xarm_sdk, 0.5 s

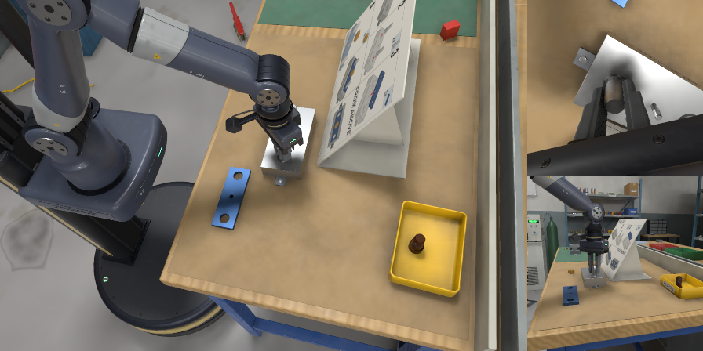R 508 85 922, 0 0 -100, -72 70 0, 20. Base. Camera 694 -374 1678, -24 45 -86, 96 24 -15
arm.set_servo_cartesian([508.0, 84.6, 921.9, 180.0, -0.4, -134.2])
arm.set_gripper_position(154)
base.move(0.0, 0.0, 0.0)

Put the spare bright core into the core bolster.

arm.set_servo_cartesian([507.8, 84.7, 921.3, 180.0, -0.4, -134.2])
arm.set_gripper_position(262)
base.move(0.0, 0.1, 0.0)
